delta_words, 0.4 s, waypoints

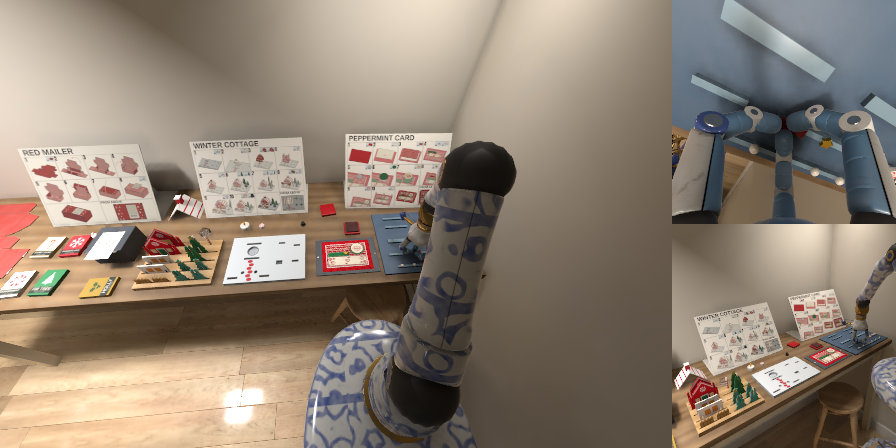R 281 706 474, 0 100 0, 100 0 8, 7, tips 0 -12 133, 11 5 134, -9 5 133. Base. Head -5 49. Camera 726, 0 76 65, 100 0 0

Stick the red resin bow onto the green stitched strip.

R down 1 close 7t500503498i494497496m504498496 B500500500
